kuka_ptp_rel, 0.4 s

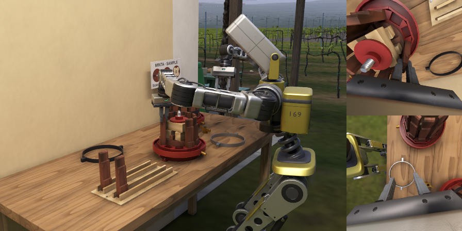R joints 138 68 -106 126 -50 87 150, 300 -195 272, 1 32 -95, 100 0 1, 48. L joints 103 33 -93 91 -81 82 7, 500 99 180, 14 -16 -98, 78 62 1, 11. Torso joints 351. Base. Camera -100 1476 598, 36 -90 -26, -93 -37 -1

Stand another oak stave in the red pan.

L: PTP_REL {A1 -0.01, A2 -0.19, A3 0.02, A4 -0.33, A5 0.22, A6 0.29, A7 -0.18}
L: GRIP(22.9)
